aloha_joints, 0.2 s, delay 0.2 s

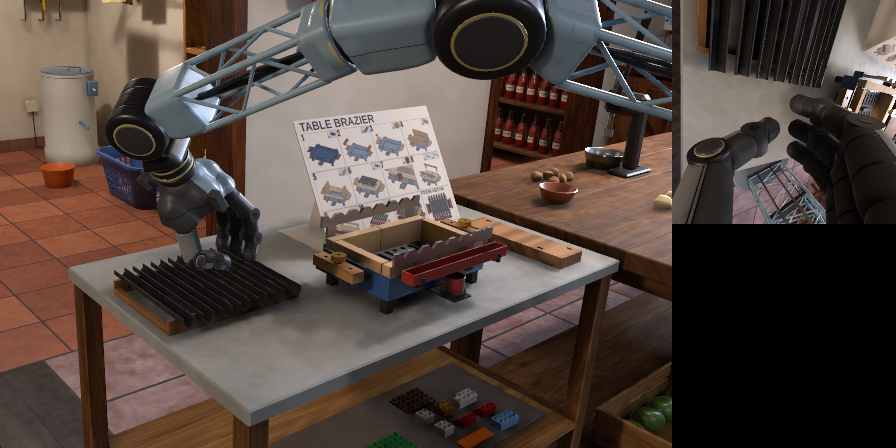R joints -44 71 -39 56 7 76 116, 835 255 157, -4 -56 -83, -7 -82 56, 9, tips 0 -17 176, 30 15 178, 0 15 178, -30 15 178. Torso joints 630. Base. Camera 115 1109 599, 49 -80 -33, -84 -54 5
[-0.765, 1.245, -0.673, 0.977, 0.118, 1.325, 2.018, 0.06, 0.000, -0.017, 0.176, 0.030, 0.015, 0.178, 0.000, 0.015, 0.178, -0.030, 0.015, 0.178, 0.630, 0.000, 0.000, 0.000]

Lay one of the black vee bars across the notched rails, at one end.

[-0.667, 1.419, -0.657, 0.683, 0.185, 1.521, 2.199, 0.06, 0.000, -0.017, 0.175, 0.030, 0.015, 0.178, 0.000, 0.015, 0.178, -0.030, 0.015, 0.178, 0.630, 0.000, 0.000, 0.000]
